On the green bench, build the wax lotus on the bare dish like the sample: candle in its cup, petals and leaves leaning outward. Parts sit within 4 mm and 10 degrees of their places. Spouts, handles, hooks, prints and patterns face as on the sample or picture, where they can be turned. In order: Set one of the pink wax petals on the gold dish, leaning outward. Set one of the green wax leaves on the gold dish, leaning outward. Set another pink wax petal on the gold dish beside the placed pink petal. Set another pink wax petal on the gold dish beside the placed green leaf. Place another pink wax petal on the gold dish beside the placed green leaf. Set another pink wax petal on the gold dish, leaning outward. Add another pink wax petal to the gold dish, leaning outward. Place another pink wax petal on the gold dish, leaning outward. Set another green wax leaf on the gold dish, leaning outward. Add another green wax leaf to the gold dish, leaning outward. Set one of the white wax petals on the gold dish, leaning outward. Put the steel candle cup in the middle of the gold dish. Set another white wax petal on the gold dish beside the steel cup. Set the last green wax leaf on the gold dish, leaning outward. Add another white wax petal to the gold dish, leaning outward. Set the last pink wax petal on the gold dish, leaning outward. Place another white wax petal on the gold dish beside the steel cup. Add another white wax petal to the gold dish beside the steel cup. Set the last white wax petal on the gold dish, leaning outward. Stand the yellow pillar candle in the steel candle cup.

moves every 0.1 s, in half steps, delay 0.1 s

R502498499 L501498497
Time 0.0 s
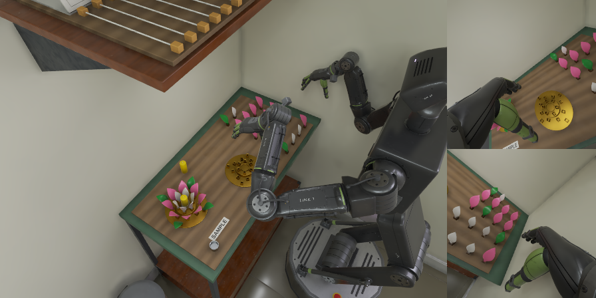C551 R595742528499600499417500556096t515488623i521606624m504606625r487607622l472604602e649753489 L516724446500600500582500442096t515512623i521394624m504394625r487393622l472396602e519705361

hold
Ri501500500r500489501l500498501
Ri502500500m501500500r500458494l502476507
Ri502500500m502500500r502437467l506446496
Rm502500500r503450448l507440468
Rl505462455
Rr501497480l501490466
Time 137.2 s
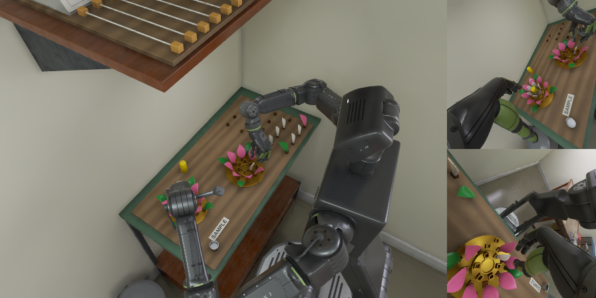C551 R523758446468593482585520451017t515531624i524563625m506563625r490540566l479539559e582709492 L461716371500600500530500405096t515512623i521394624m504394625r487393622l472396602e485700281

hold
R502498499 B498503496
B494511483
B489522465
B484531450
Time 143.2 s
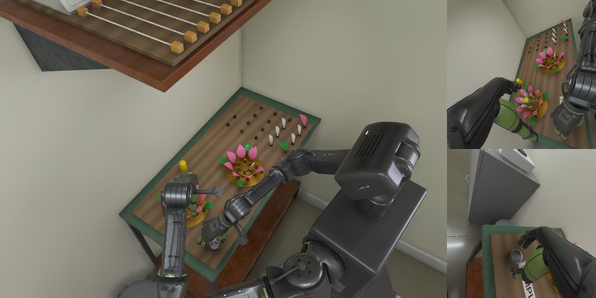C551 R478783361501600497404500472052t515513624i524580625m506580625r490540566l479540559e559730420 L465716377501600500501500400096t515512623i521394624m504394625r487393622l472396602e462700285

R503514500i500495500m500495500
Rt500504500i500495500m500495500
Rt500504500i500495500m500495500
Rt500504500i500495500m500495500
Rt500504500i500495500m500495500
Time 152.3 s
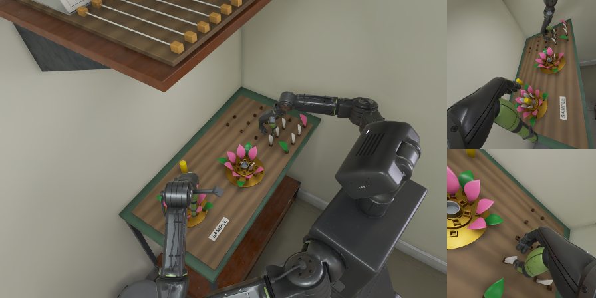C551 R540772491518597486419522554020t515529624i524565625m506564625r490540566l478539559e622707458 L465716378501600500501500400096t515512623i521394624m504394625r487393622l472396602e462700285

R500498497
hold
R500500497e494494502
R505512494
R511524492502500499500
R513530490
R511526492t500505500i500496500m500495500
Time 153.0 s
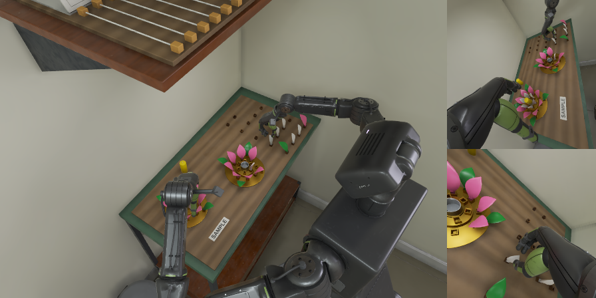C551 R541775490518597487419522554020t515529624i524565625m506564625r490540566l478539559e622707458 L465716378501600500501500400096t515512623i521394624m504394625r487393622l472396602e462700285

R510520493
R506516495t500505500i500496500m500495500
R505508496t500505500i500496500m500495500
Rt500504500i500496500m500495500
R500498497t500505500i500496500m500495500
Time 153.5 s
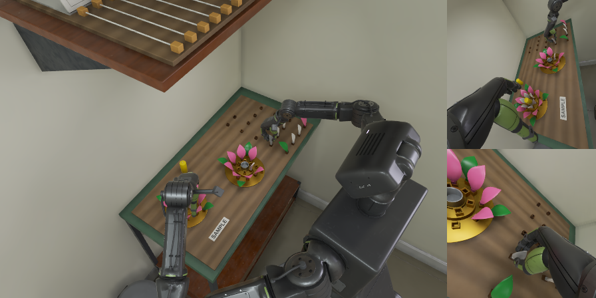C551 R543781488518597487419523554009t515535624i524560625m506558625r490540566l478539559e623709457 L465716378501600500501500400096t515512623i521394624m504394625r487393622l472396602e462700285

Rt500505500i500496500m500494500
Rt500500499i500496500m500500499
Rt500500499i500495500
Rt500507498i500499499m500496498
R502494499t501513497i499498499m499493498r500500498l501500499
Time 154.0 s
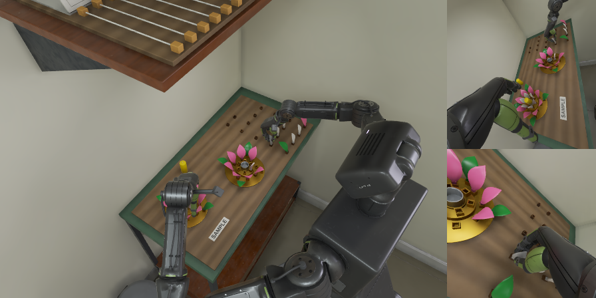C551 R543781488518597487419522554004t515536625i524554626m506555625r490540566l478539559e623709457 L465716378501600500501500400096t515512623i521394624m504394625r487393622l472396602e462700285

R502490499t502518495i498496498m499491497r500500497l501500497
R502486499t501518494i498493497m499491496r500500497
R502482499r500500497l501500497
R500478500t501516495r500500497
R499474498t501516494r500500497l500500498
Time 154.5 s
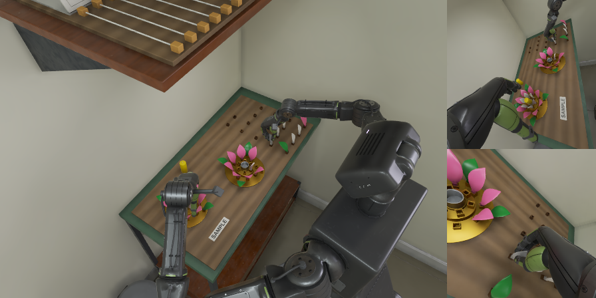C551 R543778488518597487419522554001t515539625i524555625m506554626r490540563l479539556e624708457 L466716378501600500501500400096t515512623i521394624m504394625r487393622l472396602e462700285

R494468492
R486462485m500490495r500500497l500500498
R471446475
R454434462r500501498l500501498
R441434452500502500500
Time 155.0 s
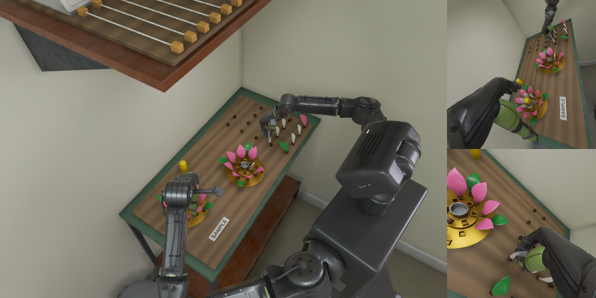C551 R539769486518597487419522554001t516539625i524555625m507554626r490540559l479539553e623705458 L466716378500600500501500400096t515512623i521394624m504394625r487393622l472396602e462700285

R433446445e449486506
R428466441r500501499l500501499e440490503
R427486440
R430498440501500502500
R432502443m498490495r499501499l500501499
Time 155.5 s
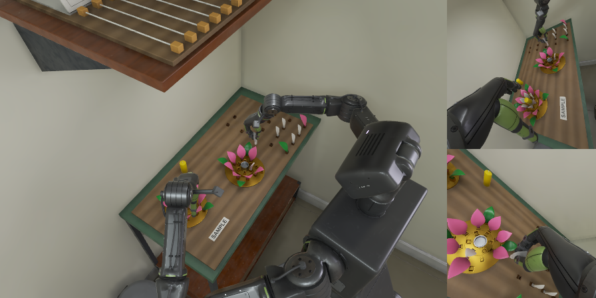C551 R520757471518597486419523554001t516539625i524555625m508554626r490541557l478541551e608703459 L465716378501600500501500400096t515512623i521394624m504394625r487393622l472396602e462700285

R439512449
R446526455
R460542467501502502500
R477548480
R492540489
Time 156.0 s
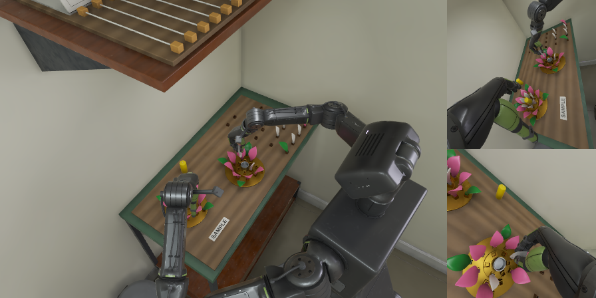C551 R504764458517598487419522555001t516539625i524555625m507554626r490542556l478542551e592708455 L465716377501600500501500400096t515512623i521394624m504394625r487393622l472396602e462700285

R499524496
R503510500
hold
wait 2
Rt500515495r500501500
hold
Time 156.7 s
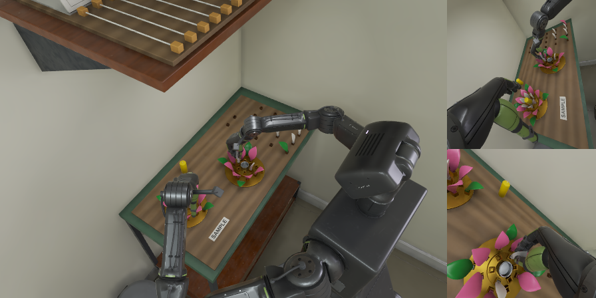C551 R503770457517598487420521555001t516539625i524555625m507554626r490542556l478542551e591711454 L465716377501600500501500400096t515512623i521394624m504394625r487393622l472396602e462700285

hold
R506496501
hold
R503498500
hold
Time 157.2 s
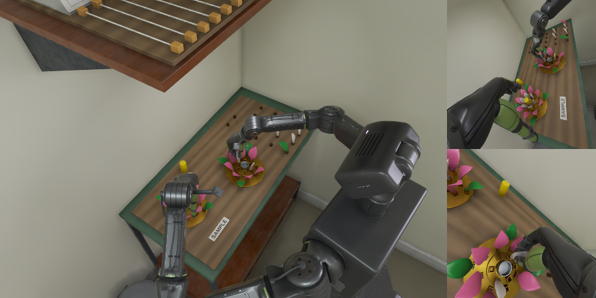C551 R503770457517598487420521555001t516538625i524555625m507554626r490543556l478542551e591711454 L465716377501600500501500400096t515512623i521394624m504394625r487393622l472396602e462700285

R500500500497494500500
R500500500496484498500
R501502502496484498500
R503504500
R502506499499498498500e494496499
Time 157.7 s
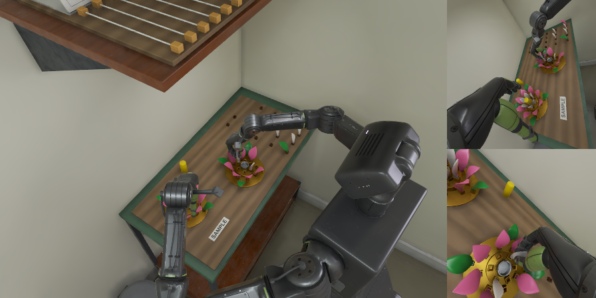C551 R503770457519597486415523548001t516538625i524555625m507554626r490543556l478542551e591711454 L465716377501600500501500400096t515512623i521394624m504394625r487393622l472396602e462700285

R502508499i499494498m499489494
R502508499
R503510498
R503510500
R503510500
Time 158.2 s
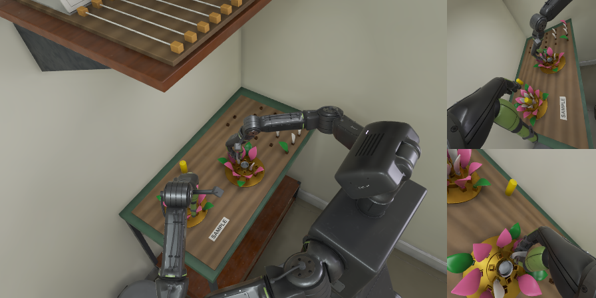C551 R503773457520597486415524547001t516538625i524555625m508553625r490543556l478542551e590711453 L465716377501600500501500400096t515512623i521394624m504394625r487393622l472396602e462700285

R502508499
hold
hold
hold
R503496500t499509497i499497499m498494497
Rt500501500i500499500m500499500
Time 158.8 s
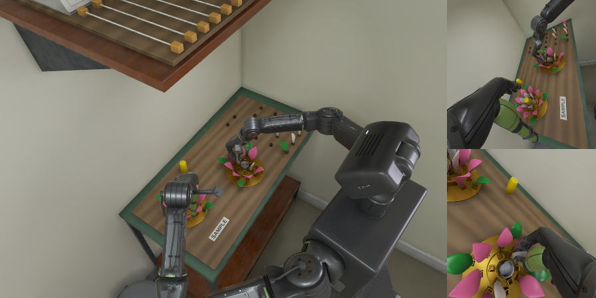C551 R503775457520597486415524547001t516538625i524555625m508553625r490543556l478542551e590712453 L465716377501600500501500400096t515512623i521394624m504394625r487393622l472396602e462700285

R503494500t500498500i500502500m500502500
R503492500t500496500i500504500m501504500
R500490500t499492499i501510500m500510499r500499502l500499501
R498486501t499493499i500507500m499509499l500499503
R495478504t499497499i499503500m499505500r500498506l501498506
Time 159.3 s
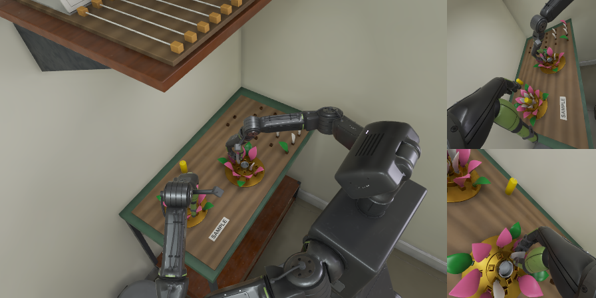C551 R502774457520597486415524547011t516533625i524560625m508558626r490542557l478542551e590711453 L465716377501600500501500400096t515512623i521394624m504394625r487393622l472396602e462700285

R495472506i499499500m499501500r500499504l501499504
R492468506m499499500
R493466508r500500502l500500502
R504466509500498497500
R518470511501496492500r500500502
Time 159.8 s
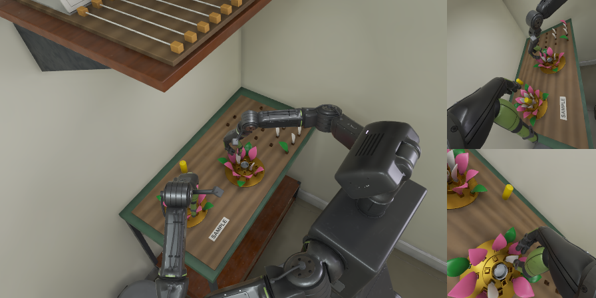C551 R500767459520597486415524547018t515530624i524563625m507563625r490541562l478540556e588708454 L465716377501600500501500400096t515512623i521394624m504394625r487393622l472396602e462700285

R538476517501494482500r500500502l500500502
R555482526502490476500t500499500i500502500m500501500r500500502
R572490536505488474500l501500501
R584496542505488474500i500501500r500499501l501499501e528480514
R590498542504490472500m500501500e532478513
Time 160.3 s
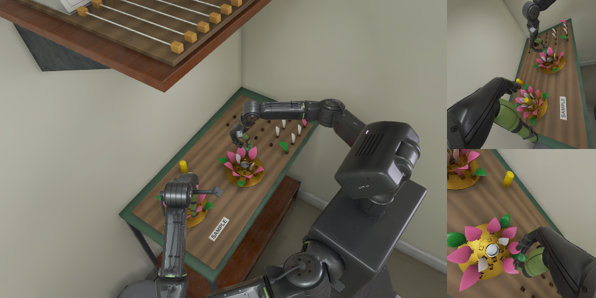C551 R512762466537592491417537541019t515530624i524564625m507564625r490541565l478540559e591703456 L465716377501600500501500400096t515512623i521394624m504394625r487393622l472396602e462700285

R590500542505490474500r500500501
R590508542505488474500
R587518542507488472500
R578534536507490472500
R563550530508490474500
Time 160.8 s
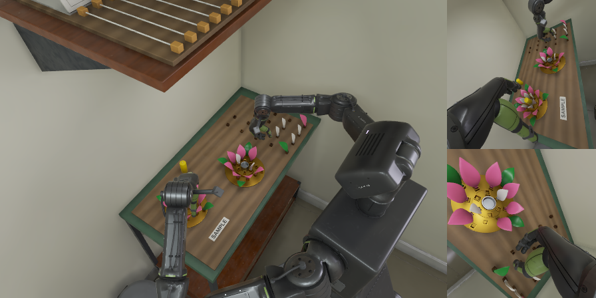C551 R537763479560580501425556535020t515529624i524564625m507564625r490540566l479539560e601700459 L465716377501600500501500400096t515512623i521394624m504394625r487393622l472396602e462700285

R544558519508490474500
R524558509509488476500
R511542502508490481500
R503524498504494489500
R500510497502498493500
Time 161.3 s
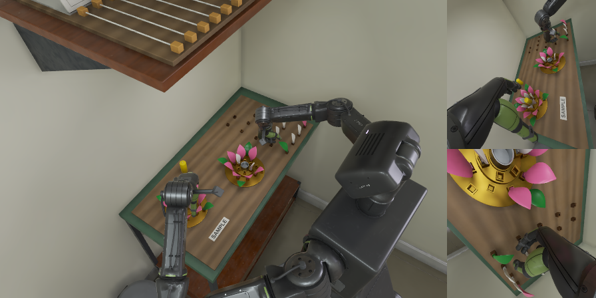C551 R548777484575564513435569532020t515529624i524564625m507565625r490540566l479539560e598705457 L465716378501600500501500400096t515512623i521394624m504394625r487393622l472396602e462700285

R500502497502500499500
hold
hold
hold
R517504490
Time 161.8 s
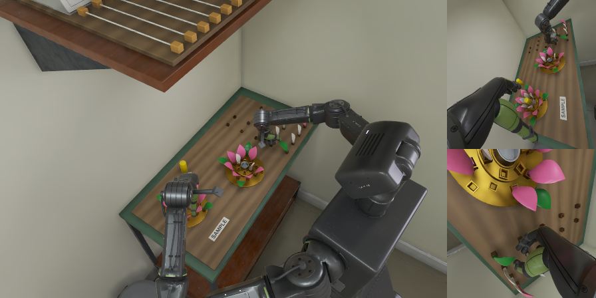C551 R548779484577562514437570533020t515529624i524564625m507565625r490540566l479539560e597706457 L465716377501600500501500400096t515512623i521394624m504394625r487393622l472396602e462700285

R532510479
R535512476e529498505
R532512479t500504500i500495500m500495500
R525512484
R519512486t500504500i500494500m500495500
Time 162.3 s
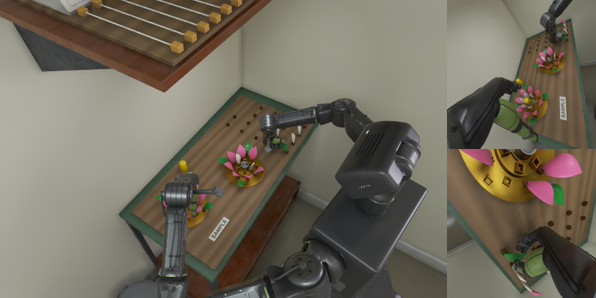C551 R555782479577562514437570533018t515530624i524563626m507563625r490540566l479539560e604706458 L466716377501600500501500400096t515512623i521394624m504394625r487393622l472396602e462700285

R510506493t500504500i500494500m500495500
Ri500494500m500495500
R502498499t500504500i500494500m500495500
Rt500499500i500498500m500495500
Rt500502500i499497499m500499500
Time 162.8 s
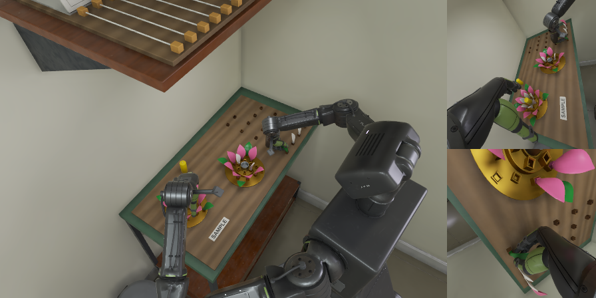C551 R557783477577562514437570533006t515534625i524555626m507555625r490540566l479539560e606707458 L465716378501600500501500400096t515512623i521394624m504394625r487393622l472396602e462700285

Rt501508497i499496498m499498498r500500499l500500499
Rt501515495i499494497m499497497r500500497l500500497
R502494499t501517494i498493497m499495497l501500497
R502492499t501515495i498492497m500494497r500500497
R502486499r500500497l501501497
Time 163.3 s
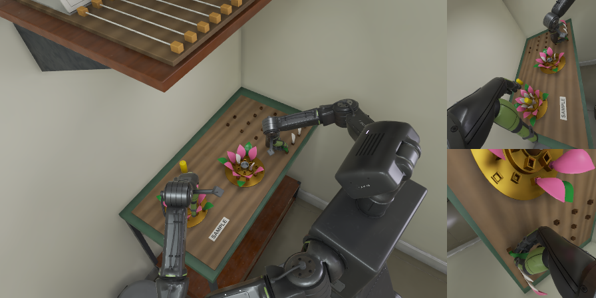C551 R557783477577562514437571533003t515536624i524554626m506554625r490540564l479539557e606707458 L465716378501600500501500400096t515512623i521394624m504394625r487393622l472396602e462700285

R502482499t501513496
R502478499r500500497l500500498
R502476499r500500497l500500498
R499476498500506500500
R498478497500514500500t501514495r500501497l500501498
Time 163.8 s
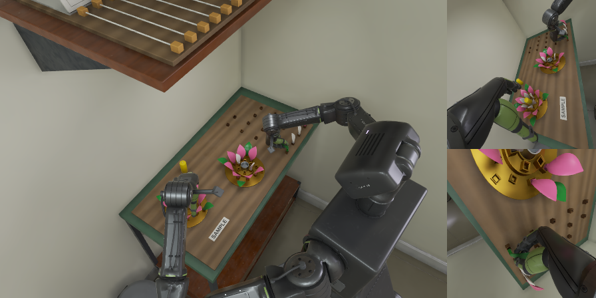C551 R557779478577562514437570533003t515536624i524553625m507554625r490540560l479540554e607705458 L465716378501600500501500400096t515512623i521394624m504394625r487393622l472396602e462700285

R496484495500524500500
R494490495500534500500
R490494490500538500500r499501499l500501499
R490496487503538500500
R490498487503536500500
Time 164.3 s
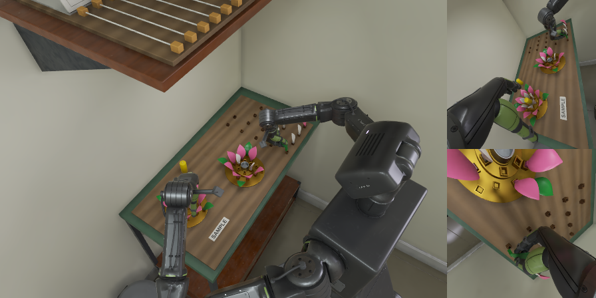C551 R555775476578562494447571547003t515536624i524553625m507554625r490541557l478541552e603705458 L465716378501600500501500400096t515512623i521394624m504394625r487393622l472396602e462700285

R490498487500538500500t502514495r500502499
R490498487500538500500
R490498487501538502500e479500496
R490498487501538502500
R492498489500538500500
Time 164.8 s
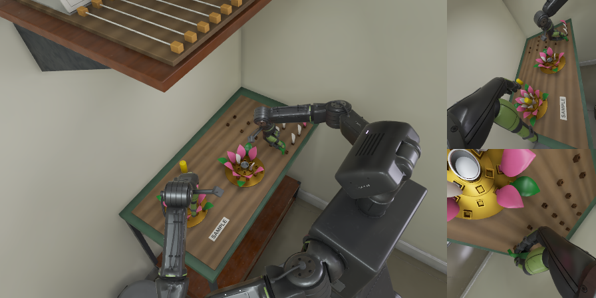C551 R552775471571562467468570564003t515536624i524554625m507554625r490543556l478541551e598707457 L465716378501600500501500400096t515512623i521394624m504394625r487393622l472396602e462700285

R492500486500538500500
R492498486502536499500
R493498488502538499500
R493496488500538500500
R494498485501538502500
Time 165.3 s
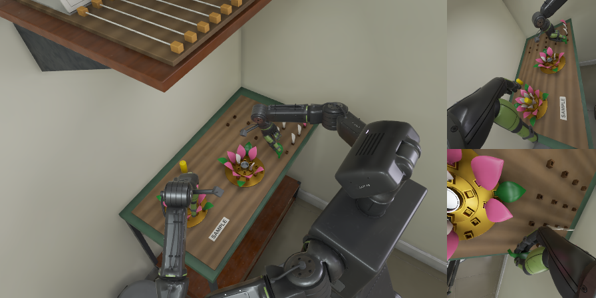C551 R548775467556562444495570571003t515536624i524554625m507554625r490543556l478541551e594708455 L465716377501600500501500400096t515512623i521394624m504394625r487393622l472396602e462700285

R494498485500538500500
R494498485500538500500
R492498486500538500500
R494498485502538499500e503500500
R495498484502536499500
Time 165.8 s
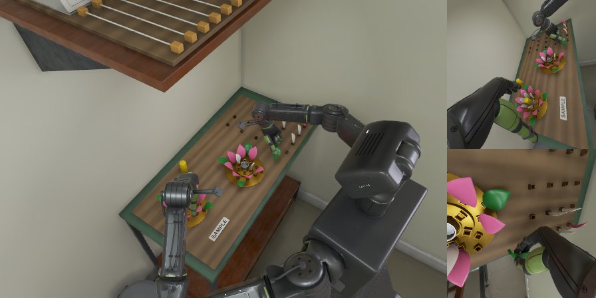C551 R545775463532562428521570569003t515536624i524554625m507554625r490543556l478541551e595711455 L465716377501600500501500400096t515512623i521394624m504394625r487393622l472396602e462700285

R494496485500536500500
R494498485500538500500
R495498484500538500500
R494498482500538500500
R494498482500538500500
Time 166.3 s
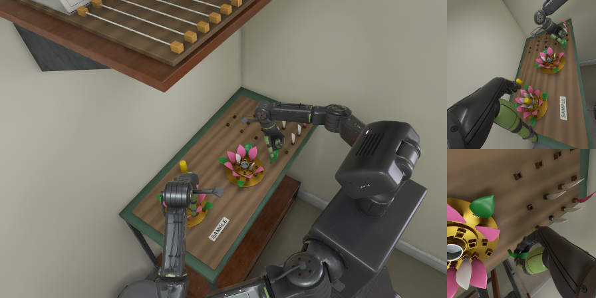C551 R542775459505562421545569557003t515536624i524554625m507554625r490543556l478541551e599712455 L465716378501600500501500400096t515512623i521394624m504394625r487393622l472396602e462700285

R492498483500538500500
R494498482500538500500
R494498482500538500500
R494498482500538500500
R494496482500538500500e521502502
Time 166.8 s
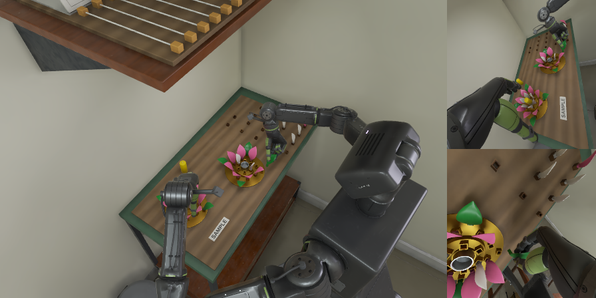C551 R538775454477562425563568537003t515536624i524554625m507554625r490543556l478541551e605715455 L465716378501600500501500400096t515512623i521394624m504394625r487393622l472396602e462700285

R493498480499538498500
R493498480499538498500
R494498482500538500500
R494498482500538500500
R496500485500538500500
